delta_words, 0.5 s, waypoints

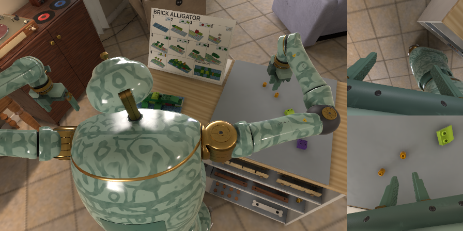R 353 762 655, -1 100 1, 8 1 -100, 28. L -512 661 522, 0 100 0, 100 0 -5, 110. Base. Camera 857, -9 82 56, 99 11 0

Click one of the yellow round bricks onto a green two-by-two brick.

R right 34 down 39 near 1 ccw 2 tipright 1 L right 0 B500500500
